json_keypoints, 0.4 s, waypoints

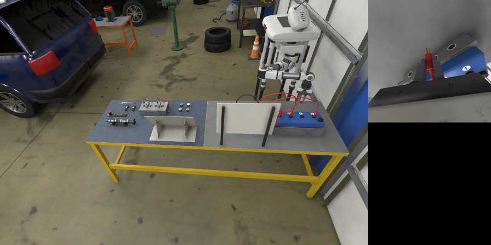R 640 50 172, 22 -7 -97, 45 89 4, 16. Base. Camera 2133 -693 1356, -70 -15 -69, -12 99 -10
{"arm": {"points": [613.7, 58.8, 288.4, 631.5, 34.2, 170.9, 647.8, 66.6, 172.2]}, "base": [0.0, 0.0, 0.000]}

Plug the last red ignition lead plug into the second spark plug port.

{"arm": {"points": [667.5, 64.4, 312.0, 732.6, 26.5, 218.0, 740.5, 45.2, 218.2]}}
